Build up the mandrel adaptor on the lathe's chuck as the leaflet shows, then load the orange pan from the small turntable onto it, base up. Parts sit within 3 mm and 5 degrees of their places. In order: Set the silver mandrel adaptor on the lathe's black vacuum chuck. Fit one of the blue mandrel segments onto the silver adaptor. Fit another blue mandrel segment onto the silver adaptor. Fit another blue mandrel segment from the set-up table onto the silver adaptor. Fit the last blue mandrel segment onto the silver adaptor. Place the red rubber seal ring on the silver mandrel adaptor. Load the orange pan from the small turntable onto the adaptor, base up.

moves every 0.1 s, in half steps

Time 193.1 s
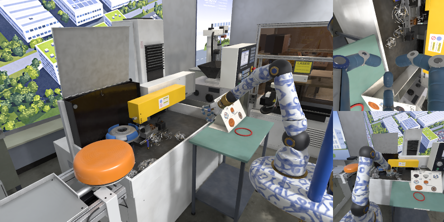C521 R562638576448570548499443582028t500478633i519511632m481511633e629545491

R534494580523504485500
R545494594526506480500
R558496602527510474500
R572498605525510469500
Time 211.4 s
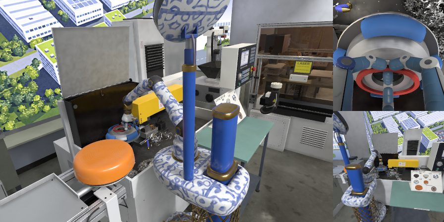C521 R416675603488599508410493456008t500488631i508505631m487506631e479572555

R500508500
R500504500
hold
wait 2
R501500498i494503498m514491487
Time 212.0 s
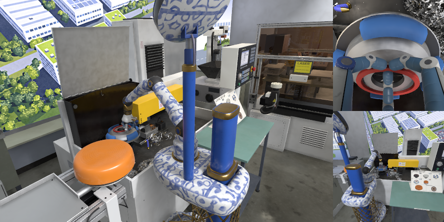C521 R416676603488599508410493456008t500488631i508505631m487506631e479573555

R503504499
R504506498
R505506499
R505504499
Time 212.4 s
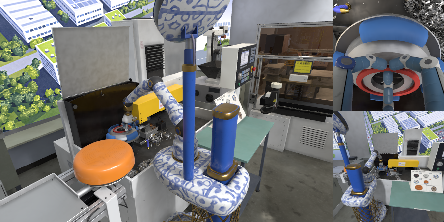C521 R417677602488599508410493456008t500488631i509505631m487507631e479573555

R504502498
R500498500
R501498498
hold
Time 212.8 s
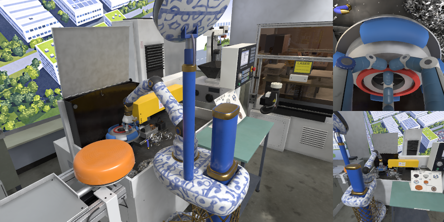C521 R417677602488599508410493456008t500488631i508505631m487507631e479573555

hold
R503498499
hold
Ri496501498m512492489
Rt500501499i498501499m506496496
R504498498t500499500i501500500m500500501
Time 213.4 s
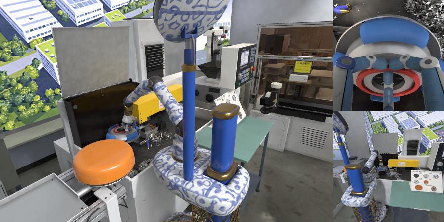C521 R417677602488599508410493456008t500488631i509505631m487507631e479573555

Ri501501500m499500500
Rt500498500i502501500m499500499
Rt500497500i502502500m499500499
R500498500t500495500i504503500m498501499
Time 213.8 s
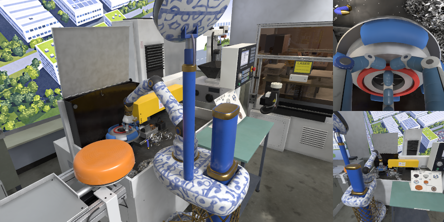C521 R418677602488599508410493456013t500486631i511506631m484508632e479573555

Rt500492501i508505501m495503500
Ri508504501m496503501
Rt500496501i506503501
hold
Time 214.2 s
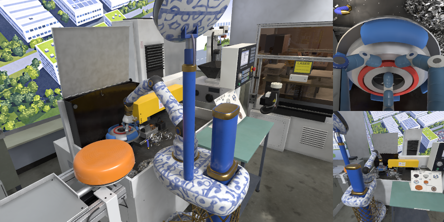C521 R418677602488599508410493456028t500478632i518511632m480511632e479573555

Rt500499500
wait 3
R500496500
R500492500
R497484501
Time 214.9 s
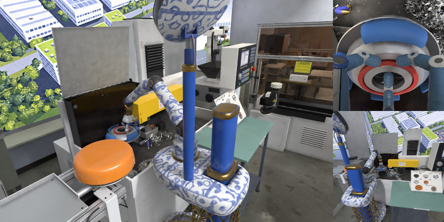C521 R418676602488599508410493456029t500477632i520511632m480511632e479572555

R496476502
R494470503
R492468505
R492474505
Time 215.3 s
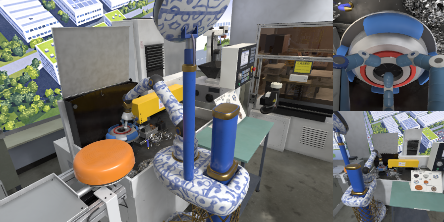C521 R416670603488599508410493456029t500477632i520511632m480511632e480571554

R494482506
R496490502
hold
hold
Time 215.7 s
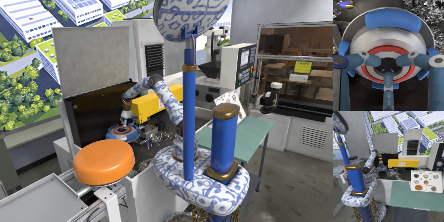C521 R415668604488599508410493456029t500477632i520511632m480511632e480571553

hold
Rt500497502i502501502m498501502
Rt500485511i513508511m487508511
Rt500465516i531518516m469518516
Rt500453511i543525511m457525511
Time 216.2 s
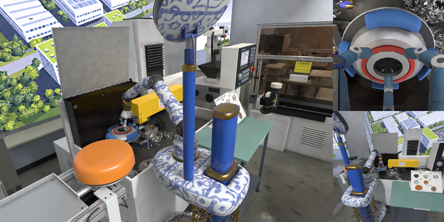C521 R415668604488599508410493456080t500451647i541524647m459524647e480571553

Rt500458502i537521502m463521502
hold
Ri509505498m491505498
hold
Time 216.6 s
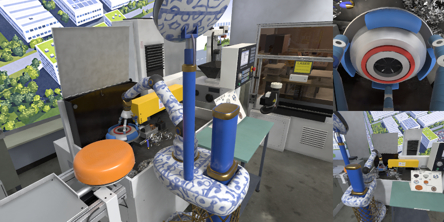C521 R415668604488599508410493456142t500418646i571541647m429541647e480571554

hold
Rt500506503i498499501m502499501
Rt500532510i489495505m511494505
Rt500563508i469485510m529483510
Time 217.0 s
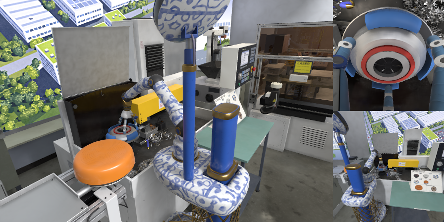C521 R415668604488599508410493456125t500439654i565538650m435538650e480571554

Rt500585493i449475508m549471508
Rt500579477i452476503m546473503
Ri469485499m530482499
Rt500520487
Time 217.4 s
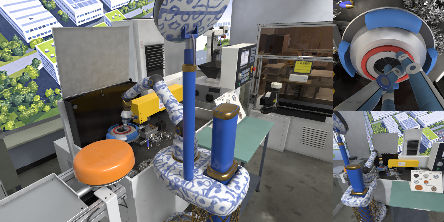C521 R415668604488599508410493456029t500527635i515514656m482510656e480571553

Rt500507495i499499499m501499500
Rt500497502i496496494m504498494
Rt500485509i495493479m504498479
Rt500476512i502497461m503499461
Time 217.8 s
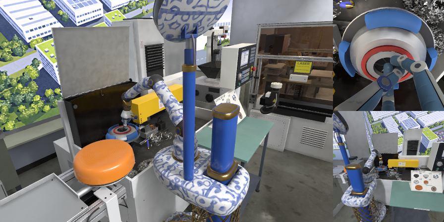C521 R415668604488599508410493456011t500521639i507506641m491504641e480571554

Rt500477509i506500461m495504463
Rt500482508i507505476m493505475
Rt500488506i499502486m501502486
Rt500493502i503502497m497502497
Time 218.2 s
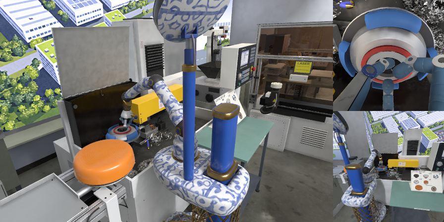C521 R415668604488599508410493456009t500504645i514508609m485508610e480571554

Rt500496501i502501498m498502498
R499500502500502500500
R498500503499508502500
R493500508498520503500t500499500
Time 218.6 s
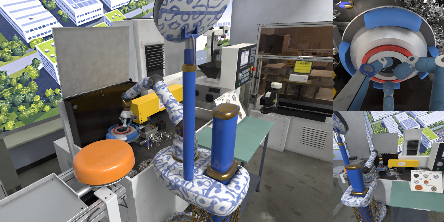C521 R415668604488599508409492460010t500501646i516509608m483510608e480571554

R487502511495534504500
R482502515494544506500
R480502518493554508500
R479502520492560509500
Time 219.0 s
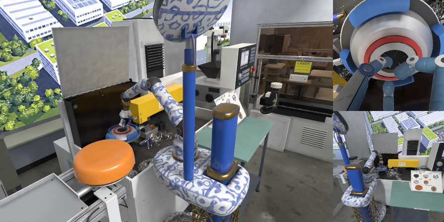C521 R411668607486599507401487495010t500500646i516509608m483510608e476574554

R476502521494562510500
R476502521494562510500
R476502521494560510500
R477504519493556508500
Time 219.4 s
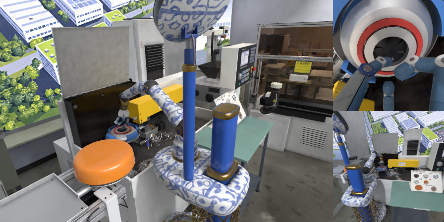C521 R406669612483598509410481540010t500500646i516509608m483510608e472578554

R480508518493548508500
R483516518496538507500
R488524516500524504500
R492528514501512503500
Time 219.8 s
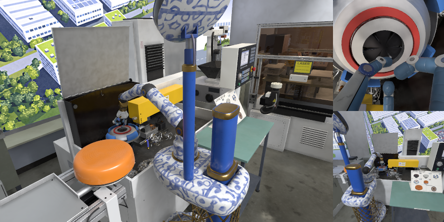C521 R402673616482598510423480561010t500500646i516509608m483510608e468584555

R491526511
R491522511500502500500
R491518511
R488510512
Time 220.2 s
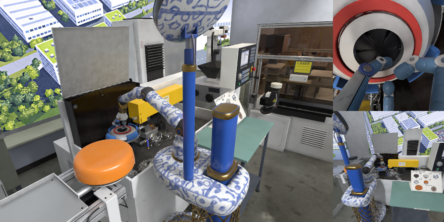C521 R400677618483598510424480562010t500500646i516509608m483510608e466590557

R489504510
R490500508
R492500505
R496500502
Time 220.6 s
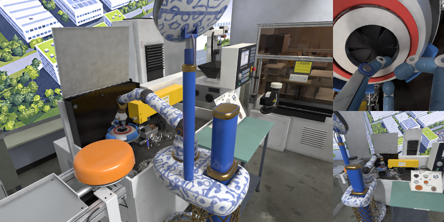C521 R399678619483598510424480562010t500499647i516509608m483510608e465594558

hold
R499500502t500502500
hold
Rt500503499
R497500501
R492500502
